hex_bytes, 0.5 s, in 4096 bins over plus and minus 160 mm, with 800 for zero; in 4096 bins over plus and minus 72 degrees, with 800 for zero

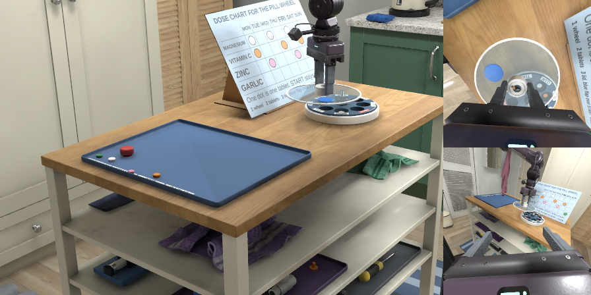R 692 380 1489, -96 23 16, 10 -28 96, 110. L 241 465 1627, -1 100 0, -34 0 94, 41. Base. Camera 564, -1 36 93, 100 4 0

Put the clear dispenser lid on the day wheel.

8008008008008008000004D39B280A803808483B26800800800
